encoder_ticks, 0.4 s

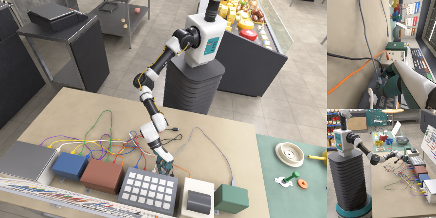R joints 9 54 84 70 -38 -79, 533 -558 52, 55 -45 -71, 64 77 0, 2, tips 17 37 124, 16 61 126, 7 46 62, -10 43 55, -23 42 50. Torso joints 328. Base. Camera 797 -763 910, -55 36 -75, 47 88 7
2147,2657,3003,2840,1611,1153,2,17,37,124,16,61,126,7,46,62,-10,43,55,-23,42,50,328,0,0,2048

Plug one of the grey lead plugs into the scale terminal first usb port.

2185,2646,2956,2855,1597,1106,0,20,72,106,23,24,105,7,46,62,-10,43,55,-22,42,50,328,0,0,2048
